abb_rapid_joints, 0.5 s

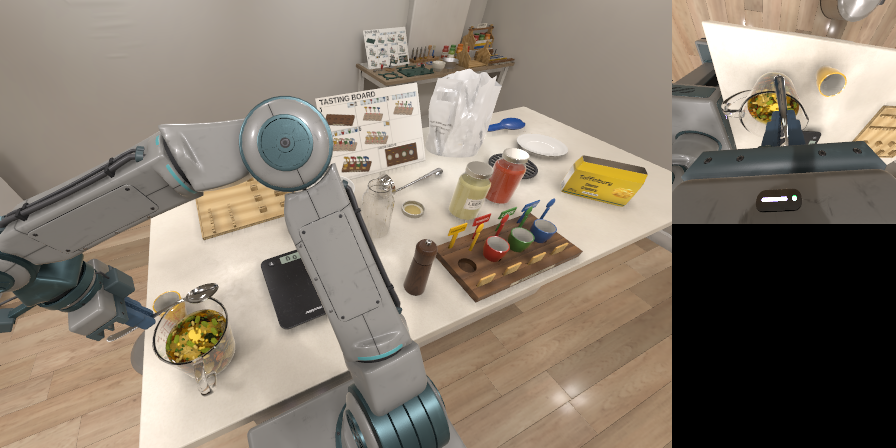R joints -2 37 74 101 -43 87 -15, 361 323 175, 6 -27 -96, 98 20 0, 9. Torso joints 537. Base. Head -24 44. Camera -1 117 642, 66 -29 -69, -41 -91 0
MoveAbsJ [-1.7,37.5,73.9,101.0,-42.6,86.7,-14.9], vmax, fine, tool0;
g_MoveTo 9.1;
Set_torso [536.8];
Set_base [0.0,0.0,0.0];
Set_head [-24.0,44.0];

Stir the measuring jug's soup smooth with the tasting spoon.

MoveAbsJ [-4.9,36.6,76.6,107.0,-44.2,81.7,-14.5], vmax, fine, tool0;
g_MoveTo 0.0;
